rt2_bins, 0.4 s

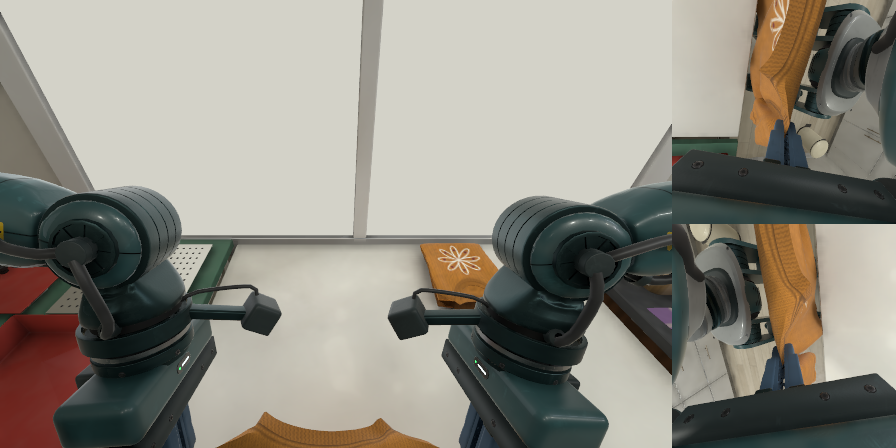R 199 -117 1038, -37 16 -92, 93 8 -36, 4. L 198 130 1044, -38 -8 -92, -92 -1 38, 3. Base. Head 0 35. Camera 118 0 1357, 82 0 -57, 0 -100 0

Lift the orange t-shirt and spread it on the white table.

0 128 128 128 128 128 128 242 128 128 128 128 128 128 243 128 128 128 128 128
